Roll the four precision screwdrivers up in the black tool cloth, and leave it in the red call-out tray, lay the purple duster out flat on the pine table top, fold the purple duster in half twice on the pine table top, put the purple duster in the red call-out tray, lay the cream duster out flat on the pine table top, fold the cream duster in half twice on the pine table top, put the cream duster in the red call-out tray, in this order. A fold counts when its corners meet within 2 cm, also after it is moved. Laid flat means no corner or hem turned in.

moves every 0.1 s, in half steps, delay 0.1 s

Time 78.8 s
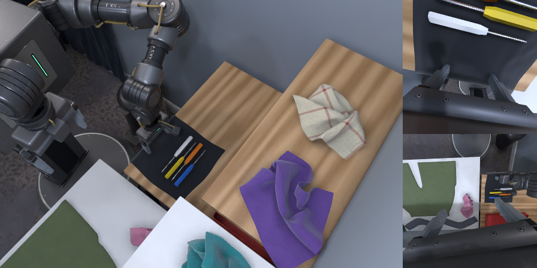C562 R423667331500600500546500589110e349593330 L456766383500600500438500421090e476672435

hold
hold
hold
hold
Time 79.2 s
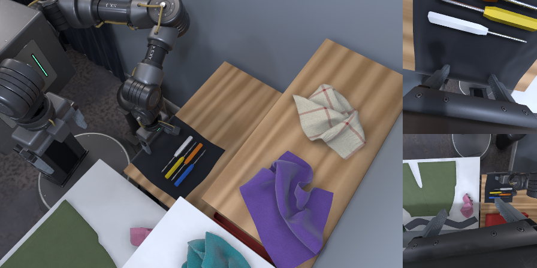C562 R423667331500600500546500589110e349593330 L456766383500600500438500421090e476672435

hold
hold
hold
hold
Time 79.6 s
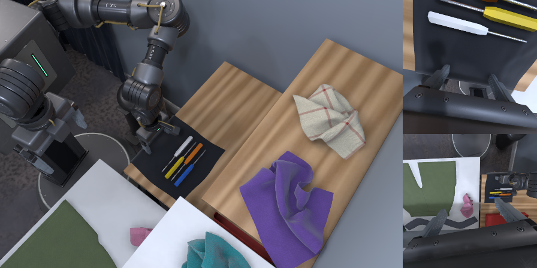C562 R423667331500600500546500589110e349593330 L456766383500600500438500421090e476672435

hold
hold
hold
hold
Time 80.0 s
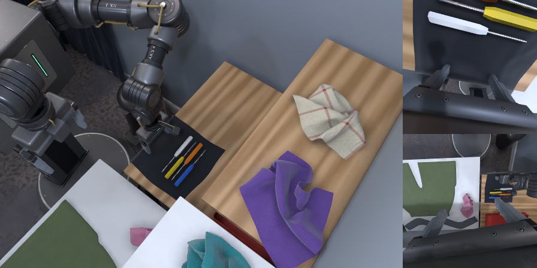C562 R423667331500600500546500589110e349593330 L456766383500600500438500421090e476672435

hold
hold
hold
hold
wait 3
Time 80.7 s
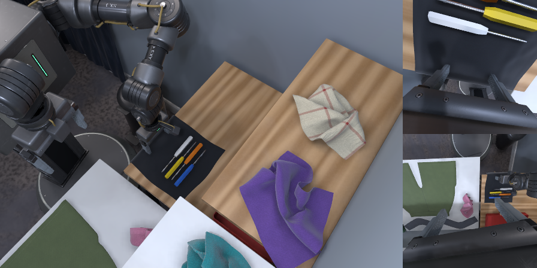C562 R423667331500600500546500589110e349593330 L456766383500600500438500421090e476672435

hold
hold
hold
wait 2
R514522501500514500494e523508483 L508480500500490500497
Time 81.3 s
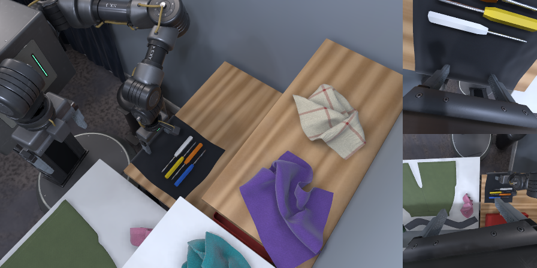C562 R423667331500600500546500589110e349593330 L456766383500600500438500421090e476672435

R531542502500528500489e546520464 L516460500500480500500
R539554502500536500500e561528454 L523450498500476500500e497460514
R539554500500536500494e561532456 L524458496501474502497e494456509
R537554501500536500500e558532467 L528468495500470500500e495466505
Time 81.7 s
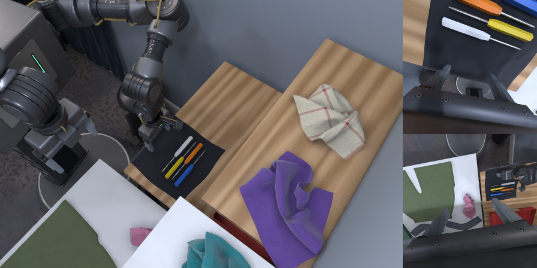C562 R428674332500600500559500581099e357596324 L459760383500600500447500415087e475667437

R534552503500534500494 L533480492500468500497
R536552503500534500500 L539490491500466500500
R538552504500534500494 L544496490500464500497
R539554502500536498500 L544500490500464500500
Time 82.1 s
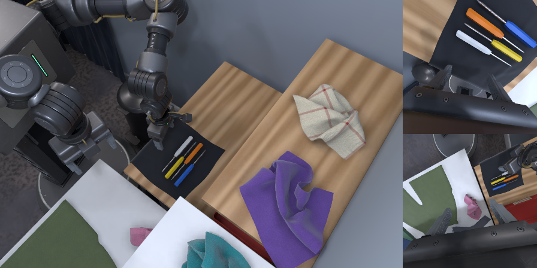C562 R436687332500600500579500561081e371604319 L467755382500600500470500404078e475663438

R537554501500536498495 L542498490500464500497
R535552501498534500500e554542483 L540498489500466500500
R536552503498534500494 L542498490500466500497e495494486
R538554504500536500500 L544498488500464500500
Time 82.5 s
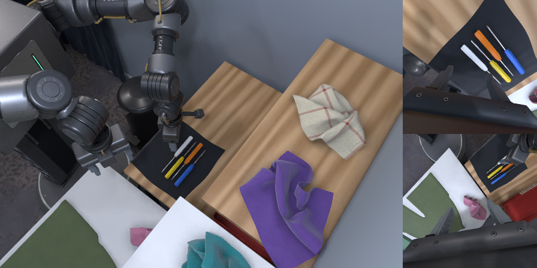C562 R444697333500600500592500540070e381612316 L475755380499600500495500400072e475664436

R537554501500536500494 L544496488500464498497
R537554501500536500500 L540498489500464498500
R536554503500534498495 L542498490500464500497
R536552503500534498500 L542498490500464500500
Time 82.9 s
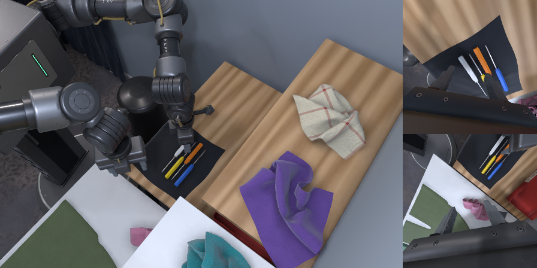C562 R451709333500600500599500515059e391621316 L484754377500600500521500402066e474665434

R537552501500534500494 L542498490500466500497e494500482
R537552501500536500500 L540498488500466500500e492498475
R537554501500536500494 L542496488500464498497
R537552501499534498500 L542498490500464498500
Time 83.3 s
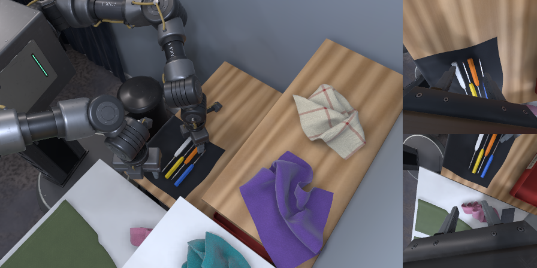C562 R459719333500600500599500490047e400631317 L493754375499600500544500410060e473665429

R536554503498534500494 L542498490500464500497
R536552503500536500500 L542498490500466500500
R536552503500536500495 L542498490500464500497
R537552501500534498500e535564509 L540500489500464498500
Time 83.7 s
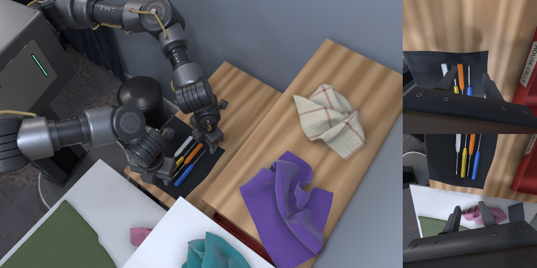C562 R467730334499600500594501465036e407642320 L502753373499600500566501424054e471668423

R537554501500534498494e534568511 L536506488500468498497
R533554500500536500500e531564516 L527516490500480500500
R532554502498534500500e527560523 L518524492500492500497
R526552502498520500500e522556520 L512530495
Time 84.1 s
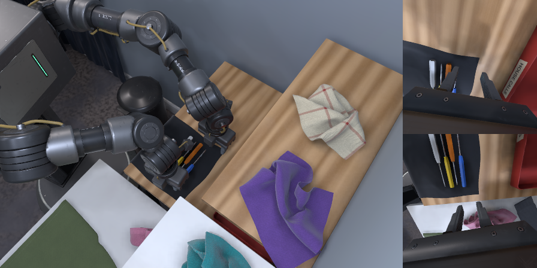C562 R473740334499600500584501446030e412652322 L508755371499600500578501438051e469672417

R520552501e519558515 L507532496500500498497
R517550498 L505520495
R516554500500500500497 L501510496500500500497
R515552500500500498497 L500500500
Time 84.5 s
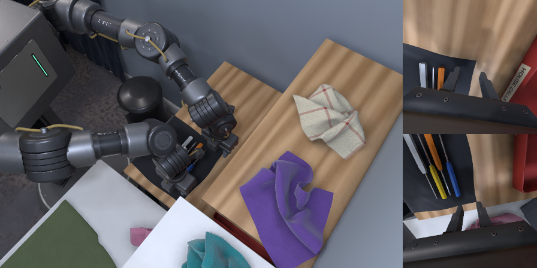C562 R478752334499600500579500438030e418666327 L510761370500600500579500438042e467677413

R514548501 L500498502500500500497
R508530500
L500500500500500500497
R500500500
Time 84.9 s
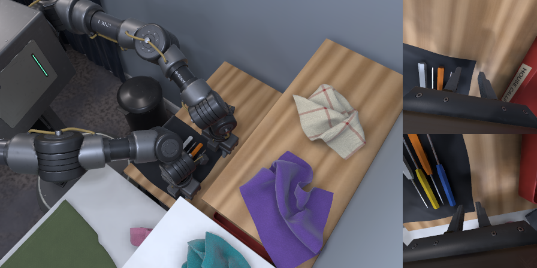C562 R480760334500600500579500438027e419672329 L510761370499600500579500438036e467677413

L498498500500500500497
L500498500
L500500500500500500497
hold
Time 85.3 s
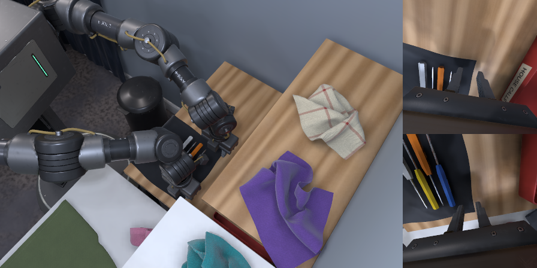C562 R480760334500600500579500438027e419672329 L510760370499600500579500438030e467677413

hold
hold
R498506500 L500504500
R498512500501500502503 L500510502
R498516500 L500514502502500500500
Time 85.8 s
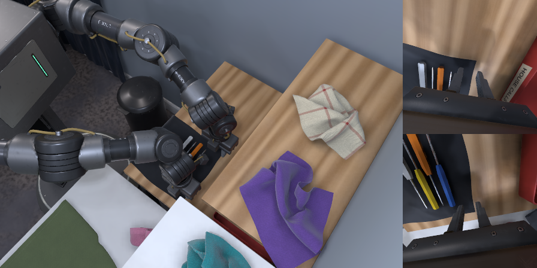C562 R480760334500600500579500438027e419672328 L510761370499600500579500438030e467677413

R498516500 L500514502
R498514500 L498514500
R496514499501500502500 L498514500
R498514501 L498514501501500502500
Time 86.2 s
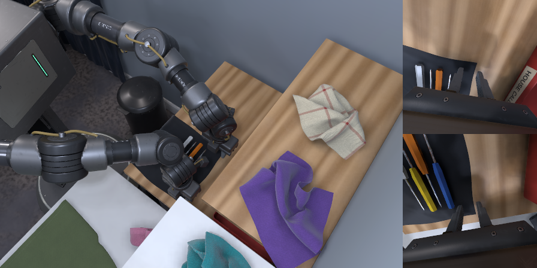C562 R480764334499600501579501438030e419675329 L509764370499600501579501438030e467680412

R498514501 L500514502
R498510500
hold
hold
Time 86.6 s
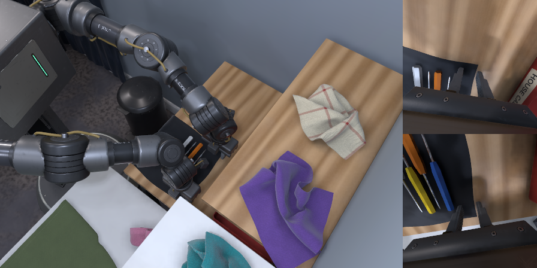C562 R480766334498600501579502439030e419676329 L509766371498600502579503438030e466682410

hold
hold
hold
hold
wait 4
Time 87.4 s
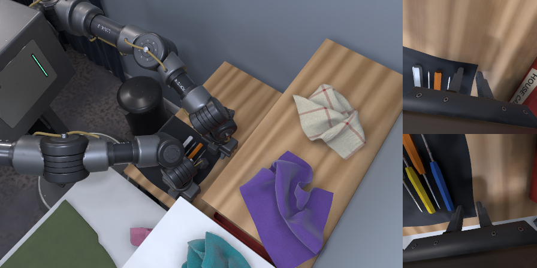C562 R480766334498600501579502438030e419677329 L509766371498600502579503438030e466682410

R498502500500500500496 L500502500500500500496
R498502501500500500493 L498502501500500500493
R496502501
R498502501500500500495 L498502501500500500494
R498502501 L497502503
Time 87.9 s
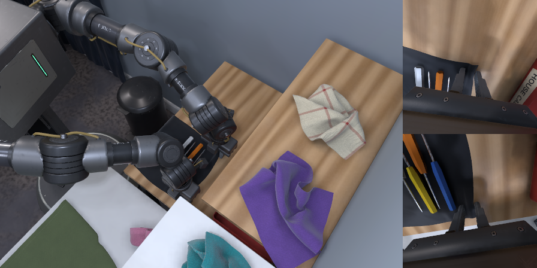C562 R479766335498600502579503439018e419676329 L509766371498600502579503438017e466681411

R498502501500500500496 L497502503500500500497
R495502503 L497502503
R497502503500500500497 L498502501500500500497
R497502503 L498502501
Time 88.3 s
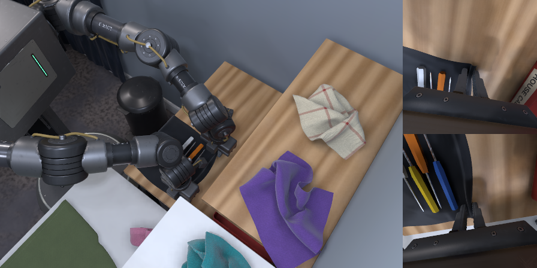C562 R478766335498600502579502438014e419676328 L508766371498600502579502438014e467681413

R498502501500500502497 L498502501500500500497
R496502501 L497502503
R498502501500500500497 L497502503500500500497
R497502503 L497502503
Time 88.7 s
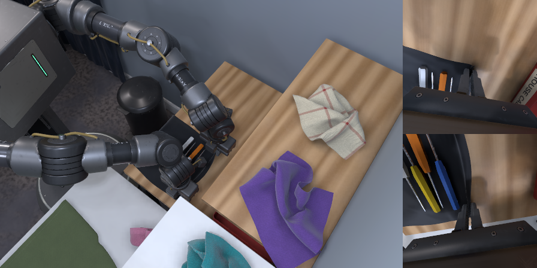C562 R478766336497600501579503438002e419675328 L508766372498600502579502438002e468680414

R498502501500500500497 L498502501
R495502503 L497502503
L497502503500500500497
R498502501500500500504 L498502501500500500504
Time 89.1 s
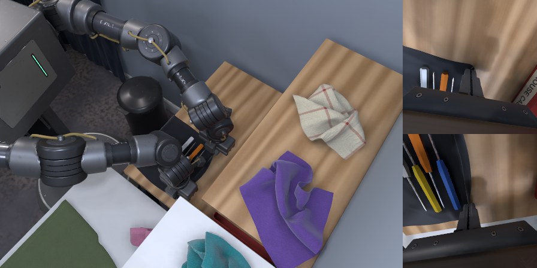C562 R477766336498600501579503438002e419675327 L507766372498600502579502438002e469680416

hold
L500502500
hold
hold
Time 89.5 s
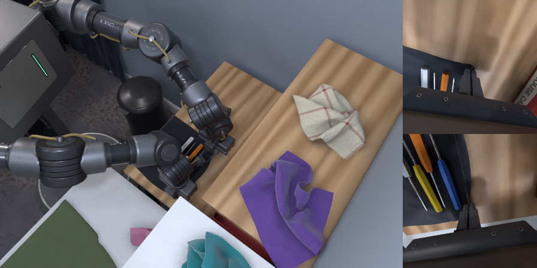C562 R477766336498600501579502438002e419674327 L507766372498600501579502438002e469680416

hold
hold
hold
hold
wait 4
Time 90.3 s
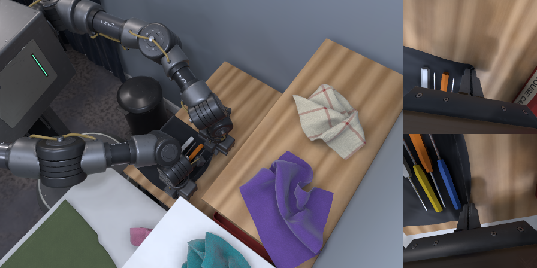C562 R477766336498600501579502438002e419674327 L507766372498600501579502438002e469680416

hold
hold
hold
hold
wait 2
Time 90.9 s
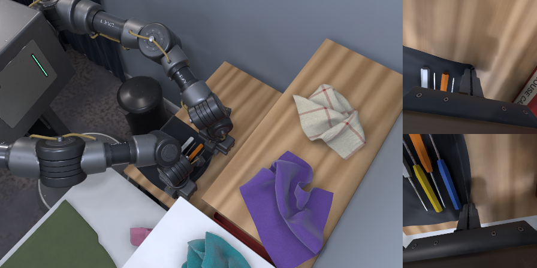C562 R477766336498600501579502438002e419674327 L507766372498600501579502438002e469680416

hold
hold
hold
hold
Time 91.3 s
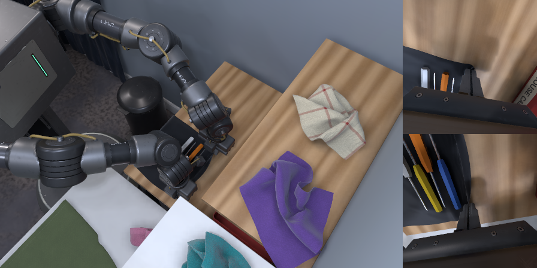C562 R477766336498600501579502438002e419674327 L507766372498600501579502438002e469680416

hold
hold
hold
hold
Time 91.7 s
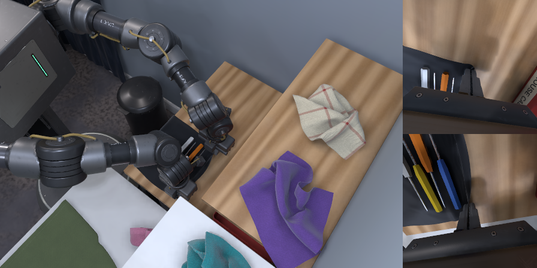C562 R477766336498600501579502438002e419674327 L507766372498600501579502438002e469680416

hold
hold
L500500502
R495496503499500498500 L497496503499500498500
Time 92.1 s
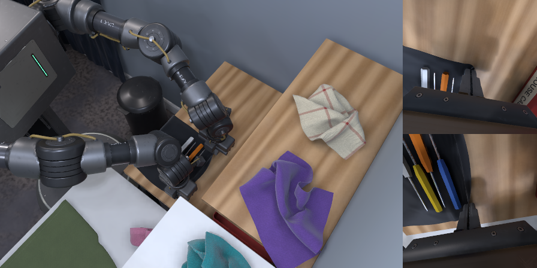C562 R477766336498600501579502438002e419674327 L507766372498600501579502438002e469679416

R492488506497500497500e496492483 L492488506497500495500
R492482506495500495500e494484482 L490482508495500495500
R490480508495500495500 L490482508495500495500e515476539
R490482508495500495500 L490482506495500495500e511476532
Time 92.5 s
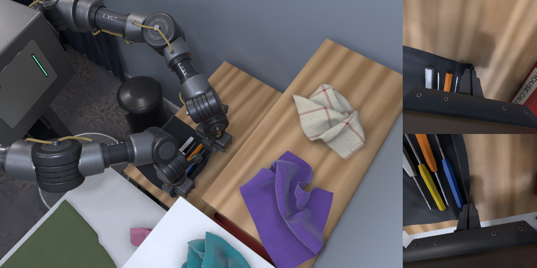C562 R476764337501600499579499438002e418673324 L505764374501600499579499438002e472677422

R490484508497500495500 L490482506495500495500
R488486507495500495500 L487486509495500495500
R487484509496500493500 L487486511495500495500
R486486513496500493500 L484486513496500493500
